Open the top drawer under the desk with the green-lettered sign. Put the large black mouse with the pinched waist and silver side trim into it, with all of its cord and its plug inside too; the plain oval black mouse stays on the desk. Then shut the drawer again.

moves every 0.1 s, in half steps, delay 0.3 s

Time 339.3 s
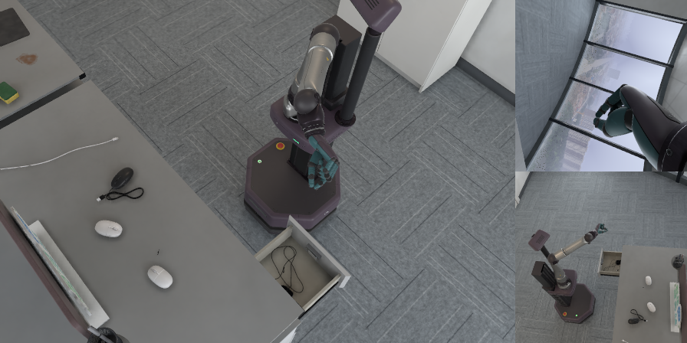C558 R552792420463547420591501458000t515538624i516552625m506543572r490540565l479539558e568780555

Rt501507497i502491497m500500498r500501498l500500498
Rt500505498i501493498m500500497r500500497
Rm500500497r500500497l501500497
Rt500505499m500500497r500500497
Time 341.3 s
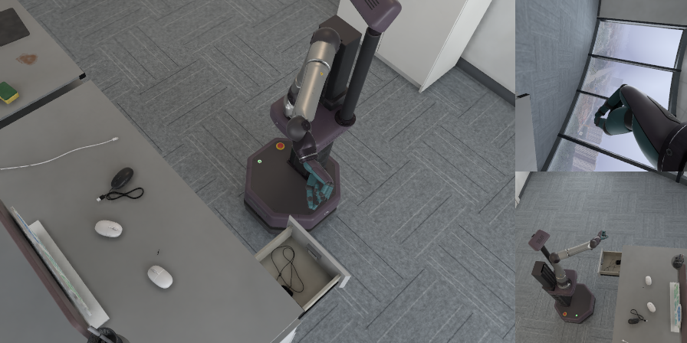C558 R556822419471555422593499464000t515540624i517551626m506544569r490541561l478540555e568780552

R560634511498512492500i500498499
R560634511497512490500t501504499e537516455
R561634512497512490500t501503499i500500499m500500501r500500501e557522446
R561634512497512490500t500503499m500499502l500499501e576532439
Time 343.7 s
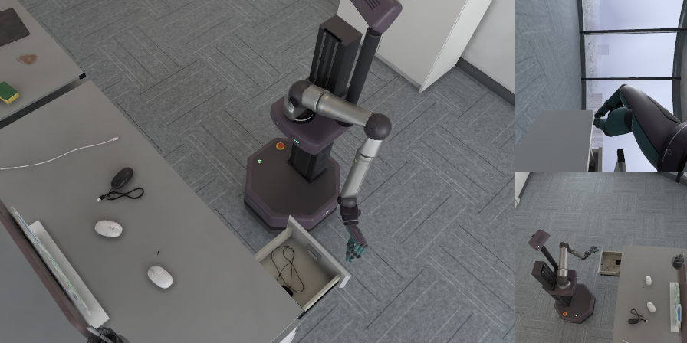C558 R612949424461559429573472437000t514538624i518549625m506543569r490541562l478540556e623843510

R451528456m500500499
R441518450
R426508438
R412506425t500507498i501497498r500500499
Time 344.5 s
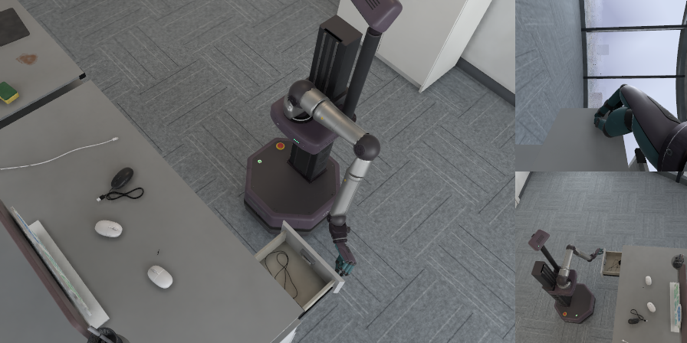C558 R600963410461559429573472437000t515539623i518549625m507543568r490542561l479540555e614859499

R383498401i500503500m500501501r500500501l500500501
R384496403m500500502r500499502
R391496411t500505498i501498498
R400496420t500507497i501496497m500500499r500500499l500500499
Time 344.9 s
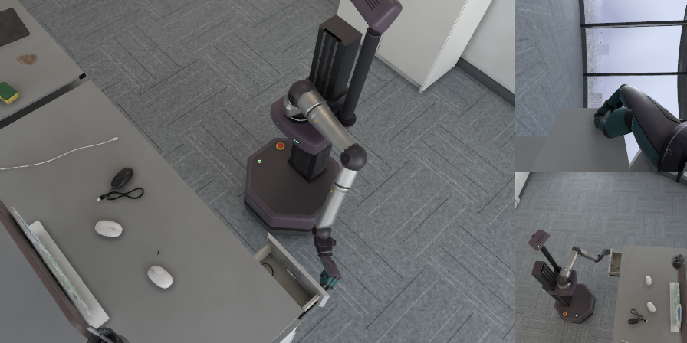C558 R583963395461559429573472437000t515539622i519549625m507544565r490542558l479541553e602864490

R416496432m500501498r500501498l500501498
R428496443t499500500i499503500m500501498
R443494453m500500501r499500500l501500500
R454494461t498490502i499505502m500499509r500498508l501498507
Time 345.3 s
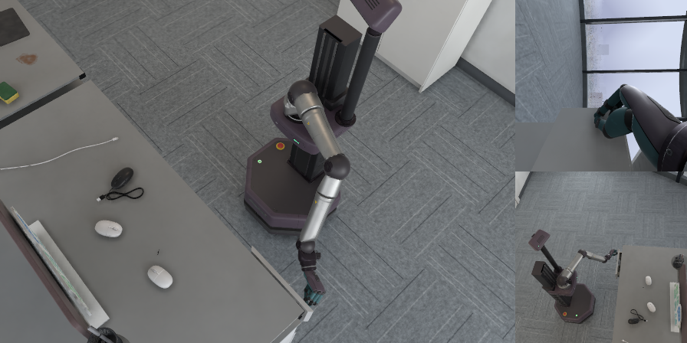C558 R567963381461559429573472437000t515540622i520550625m507544567r490542559l478541554e587870484

R467496472i499504501
Rt498493502i499501501
R490498494t498495502i499499500r500500502l500500502
Ri500497499
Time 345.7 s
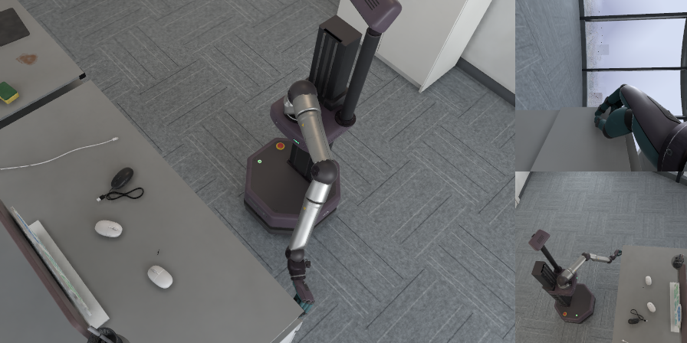C558 R557963372461559429573472437000t515540622i519554626m507544568r490541560l479540554e577874482

Rt496496502
R492500498t496495501i500496499
Rt496499500i500492498m500500498r500500498l500500498
Rt497502499i501489496m500500497r500500497l501500497
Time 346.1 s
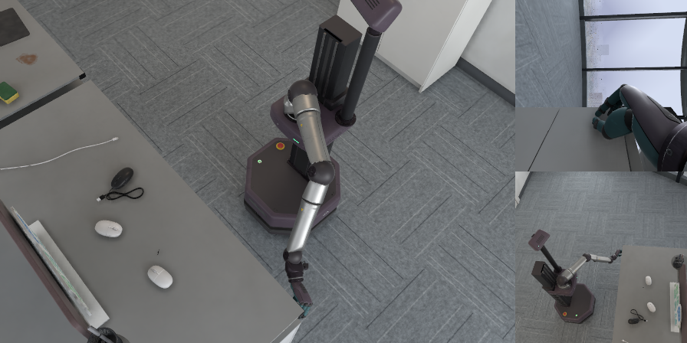C558 R555963371461559429573472437000t519537622i518554626m506544574r490540566l479539560e575876482

R498496501t497501500i501492497r500500498l501500498
R511490512t496488504i499510503m500500499l501500500
R528482526t496469505i497536504m500500502r500500502l500500502
R546472543t496454502i498550500m500500503e560452511
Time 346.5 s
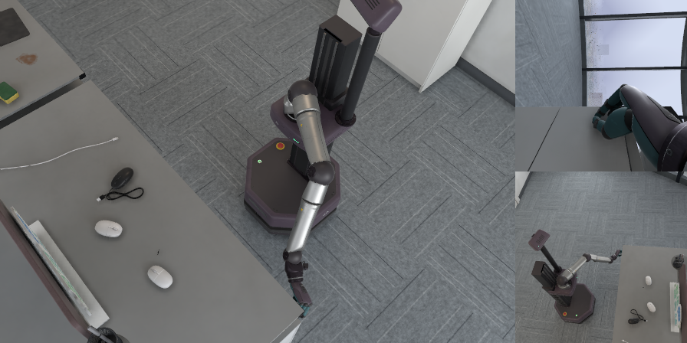C558 R555963371461559429573472437000t519538622i518549625m507544572r490540564l479539557e575876482

R561466554t498461497r500500502l500500502
R565464558t499479496i499523495
R562466555
R553470549t500499500i500506498
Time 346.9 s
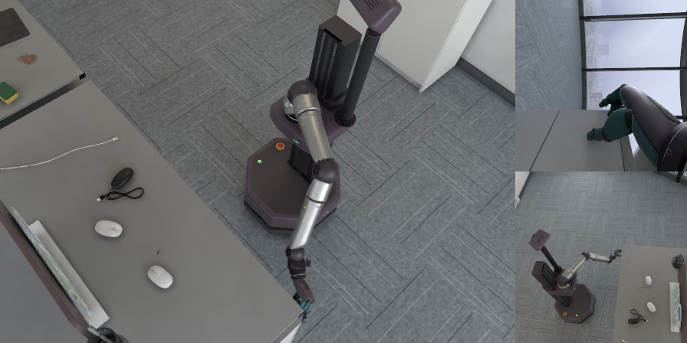C558 R559961374461559429573472437049t515502627i516589628m507544573r490540565l479539559e579872482

R541476539
R528484526
hold
hold
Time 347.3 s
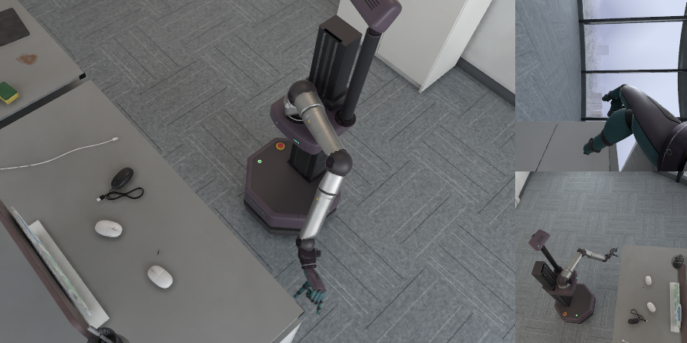C558 R568956383461559429573472437067t515489623i515599626m507544574r490540566l479539560e589863485

hold
hold
hold
hold
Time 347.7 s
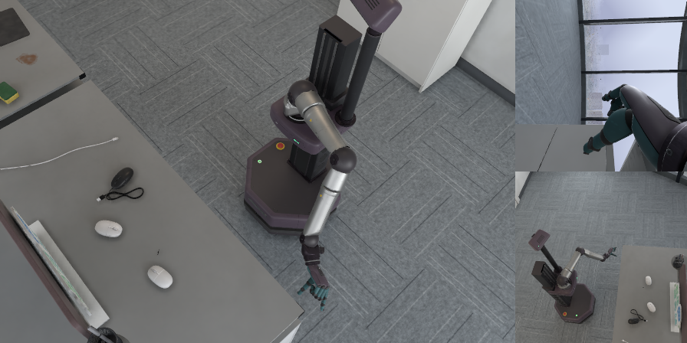C558 R571954385461559429573472437067t515490624i516600626m507544574r490540566l479539560e593860486

hold
hold
hold
hold
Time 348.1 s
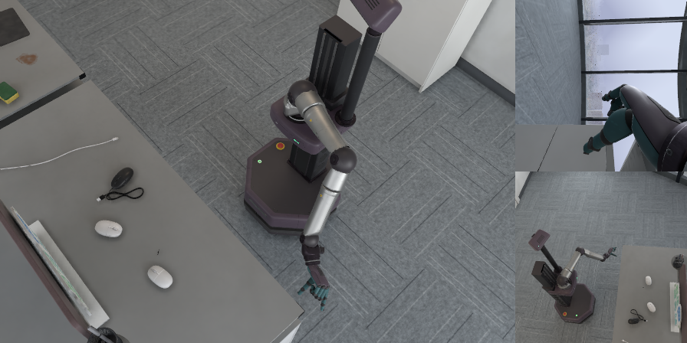C558 R571954385461559429573472437067t515490624i516600626m507544574r490540566l479539560e593860486

hold
hold
hold
hold
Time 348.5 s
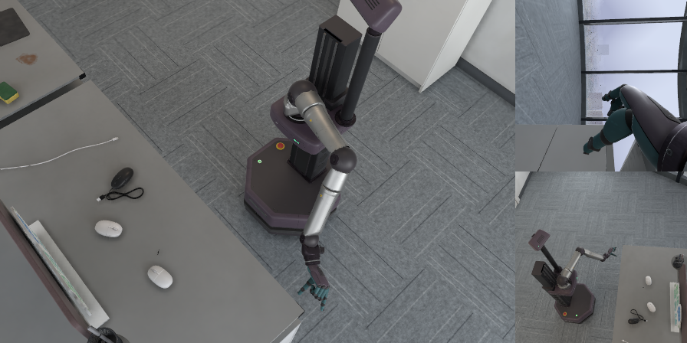C558 R571954385461559429573472437067t515490624i516600626m507544574r490540566l479539560e593860486

done
